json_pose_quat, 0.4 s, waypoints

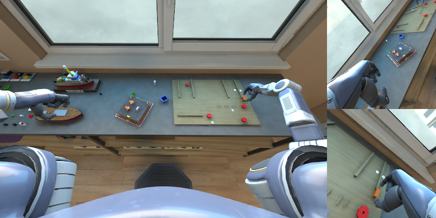R 572 -542 47, 2 0 -100, 100 -5 2, 23, tips 15 21 124, 15 74 125, 7 43 74, -10 40 66, -21 39 59. L 344 419 232, 0 -1 -100, -88 48 0, 21, tips 17 -22 107, 17 -72 108, 6 -43 74, -10 -40 66, -21 -39 60. Base. Head 0 57. Camera 102 0 632, 54 0 -84, 0 -100 0
{"right": {"position": [0.572, -0.542, 0.047], "rotation": [0.007, 0.725, 0.688, 0.009], "gripper": 0.023, "thumb": [0.015, 0.021, 0.124], "index": [0.015, 0.074, 0.125], "middle": [0.007, 0.043, 0.074], "ring": [-0.010, 0.040, 0.066], "little": [-0.021, 0.039, 0.059]}, "left": {"position": [0.344, 0.419, 0.232], "rotation": [0.002, 0.508, -0.861, 0.002], "gripper": 0.021, "thumb": [0.017, -0.022, 0.107], "index": [0.017, -0.072, 0.108], "middle": [0.006, -0.043, 0.074], "ring": [-0.010, -0.040, 0.066], "little": [-0.021, -0.039, 0.060]}, "base": [0.000, 0.000, 0.000], "head": [0.000, 1.000]}

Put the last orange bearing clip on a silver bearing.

{"right": {"position": [0.573, -0.542, 0.032], "gripper": 0.022, "thumb": [0.014, 0.021, 0.124]}, "left": {"middle": [0.006, -0.043, 0.075], "ring": [-0.010, -0.041, 0.067], "little": [-0.021, -0.038, 0.059]}}
